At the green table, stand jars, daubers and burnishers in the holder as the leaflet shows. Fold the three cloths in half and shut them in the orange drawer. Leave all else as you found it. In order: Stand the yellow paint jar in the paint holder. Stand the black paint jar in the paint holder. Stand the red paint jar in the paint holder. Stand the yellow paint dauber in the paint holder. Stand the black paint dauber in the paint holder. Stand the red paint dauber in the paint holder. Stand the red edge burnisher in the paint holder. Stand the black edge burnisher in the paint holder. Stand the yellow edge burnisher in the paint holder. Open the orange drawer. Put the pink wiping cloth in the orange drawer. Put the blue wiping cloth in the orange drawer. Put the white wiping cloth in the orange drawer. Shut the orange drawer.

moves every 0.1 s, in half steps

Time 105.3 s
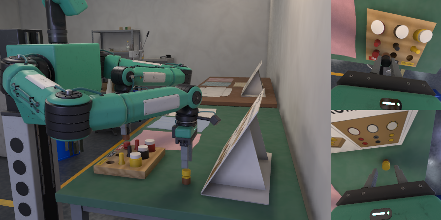C512 R515596482500600501473500404050e444540421 L461586534500600500473500404026e515541606

L463526464
L477536479
L489538491
L496534500
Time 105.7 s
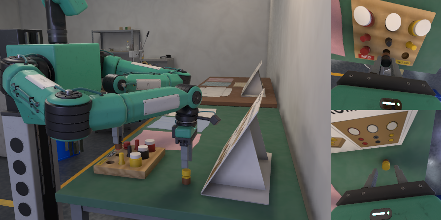C512 R515596482500600501473500404050e444540421 L455593528500600500473500404026e513546599

L499526502
L499516502
L499508502
L499504502
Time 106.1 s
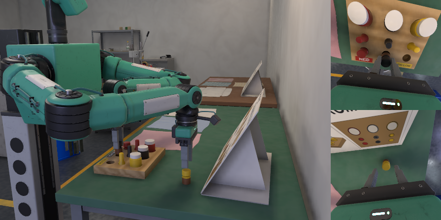C512 R515596482500600501473500404050e444540421 L455598528500600500473500404026e513548599

hold
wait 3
L498498503
R500498504 L500498504
hold
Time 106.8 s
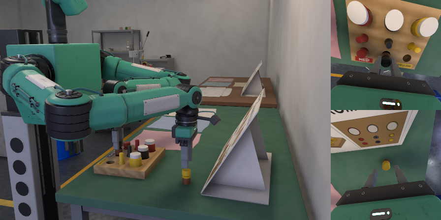C512 R515596482500600501473501404050e444540421 L455598528500600500473500404026e513548599

hold
hold
L498500499
hold
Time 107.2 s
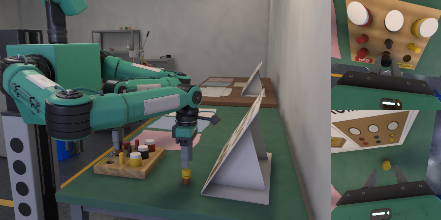C512 R515596482500600501473500404050e444540421 L456598528500600500473500404026e513548599

L500502500
L500504500
L499506502
L499506502
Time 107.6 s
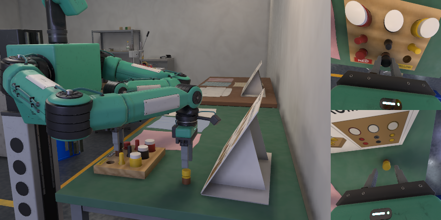C512 R515596482500600501473500404050e444540421 L456599528500600500473500404026e512549599

L499504502
L499504502
hold
hold
hold
